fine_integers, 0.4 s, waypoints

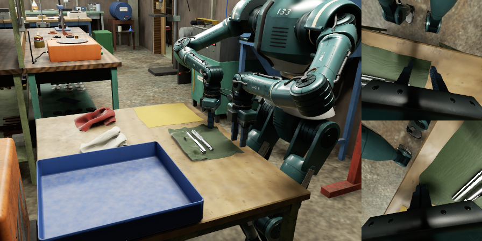R 271 -114 13, 0 0 -100, 70 71 0, 2. L 276 95 38, 1 -1 -100, 1 100 -1, 44. Base. Camera 873 958 518, -37 -85 -37, -92 40 2
27150,-11418,1320,-11883,-29064,65,213,27592,9519,3802,128,31301,-103,4406,0,0,0

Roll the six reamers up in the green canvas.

27083,-11472,1017,-11881,-29034,105,437,27308,9361,2607,171,31266,-50,4406,-18,6,0
